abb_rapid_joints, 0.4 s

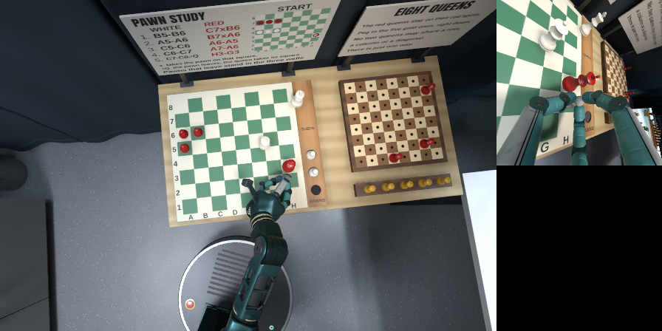R joints 5 -6 115 26 -71 59, 516 -25 66, 77 -29 -57, -5 -91 40, 13, tips 0 -15 152, 13 7 152, -13 7 152. Torso joints 701. Base. Camera 419 56 1015, 12 3 -99, 26 -96 0
MoveAbsJ [4.9,-6.4,114.9,26.1,-70.6,59.1], vmax, fine, tool0;
g_MoveTo 12.7;
Set_thumb [0.0,-14.6,152.4];
Set_index [12.5,7.2,152.1];
Set_middle [-12.9,7.4,152.0];
Set_torso [700.7];
Set_base [0.0,0.0,0.0];

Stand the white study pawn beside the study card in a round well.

MoveAbsJ [19.8,-4.9,110.9,32.4,-73.7,48.0], vmax, fine, tool0;
g_MoveTo 0.0;
Set_thumb [0.0,-12.0,151.4];
Set_index [10.0,6.1,151.1];
Set_middle [-9.4,5.3,150.4];
